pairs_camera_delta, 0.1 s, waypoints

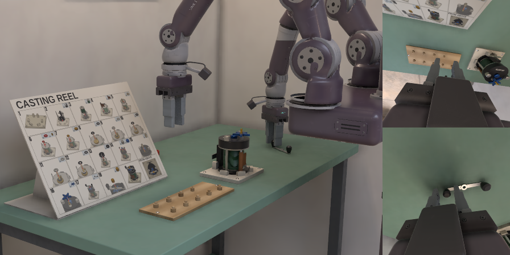R 287 49 2054, -1 98 20, 44 18 -88, 38. L -45 -16 1555, -1 98 20, 58 -16 80, 32. Base. Camera 1348, 1 -98 -21

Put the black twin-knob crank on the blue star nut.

R: position x=+0 y=-1 z=+0 grip=-24 | L: position x=-1 y=+0 z=+0 rotation rx=+0.4 ry=+0.1 rz=+0.3 | base forward=+0 left=-1 turn_left=+0.0
